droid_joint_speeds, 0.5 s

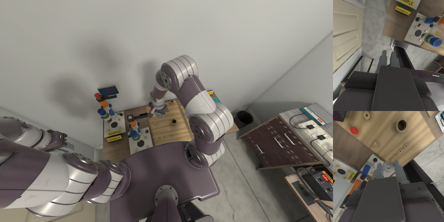R joints -19 17 38 101 0 25 57, 372 -77 250, 0 -1 -100, -61 -79 1, 35. L joints 47 0 0 135 0 45 -39, 224 372 418, 1 0 -100, 14 -99 0, 13. Torso joints 915. Base. Camera -5 -17 926, 50 -14 -85, -27 -96 0

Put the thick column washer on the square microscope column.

[-0.03, -0.09, 0.03, 0.09, -0.02, -0.05, 0.04, 0.74, 0.09, -0.07, 0.00, 0.06, 0.02, 0.00, -0.10, 0.86, 0.000, 0.113, 0.001, -0.005]
